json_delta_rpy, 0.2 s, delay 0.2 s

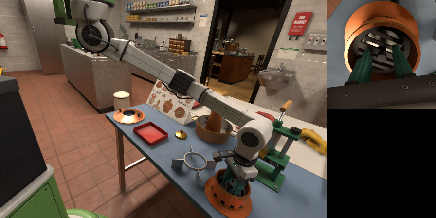R 215 -581 61, 1 1 -100, 91 42 1, 40. Base. Camera -207 -392 525, 88 19 -44, 24 -97 8

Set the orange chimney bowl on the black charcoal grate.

{"arm": {"position": {"x": 7.7, "y": 16.4, "z": 40.6}, "rotation": {"roll": -0.4, "pitch": 0.4, "yaw": -0.5}, "grip": 0.32}}
